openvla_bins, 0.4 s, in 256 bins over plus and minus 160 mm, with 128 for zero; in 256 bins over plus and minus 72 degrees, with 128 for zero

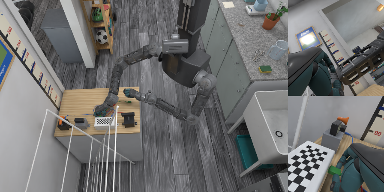R -366 180 1688, -8 79 61, -99 -3 -10, 4, tips 16 34 107, 18 60 108, 7 45 63, -10 43 56. L -151 -13 1608, -84 16 51, 51 55 66, 11, tips 18 -28 106, 17 -66 108, 6 -43 74, -10 -40 66. Base. Camera 1524, -2 -55 -83

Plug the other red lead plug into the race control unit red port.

127 126 130 128 127 127 0 128 128 128 128 128 128 128 128 128 128 128 128 128 128 128 128 128 128 31 128 128 128 128 128 128 128 128 128 128 128 128 128 128 128
